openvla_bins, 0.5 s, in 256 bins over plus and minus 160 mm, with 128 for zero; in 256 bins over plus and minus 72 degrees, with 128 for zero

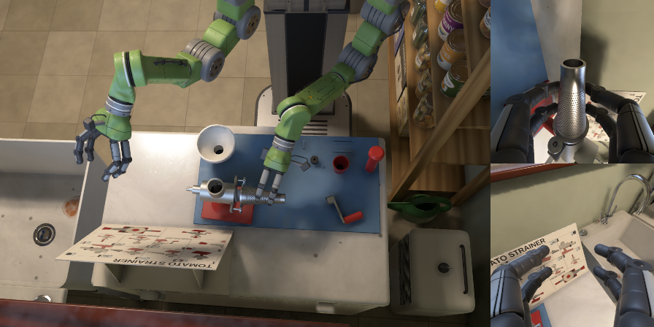R -352 6 1122, -40 85 35, -82 -50 27, 64, tips 18 -40 147, 18 40 146, -18 40 146, -18 -40 146. L 57 94 1335, -29 91 28, -16 24 -96, 26, tips 18 20 145, 18 -21 145, -18 -27 146, -18 26 146. Base. Camera 1424, -10 -34 -94

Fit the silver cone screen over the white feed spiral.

128 128 128 128 128 128 130 128 128 128 128 128 128 128 128 128 128 128 128 123 128 129 128 128 128 22 128 129 128 128 128 128 128 128 128 128 128 128 128 128 128
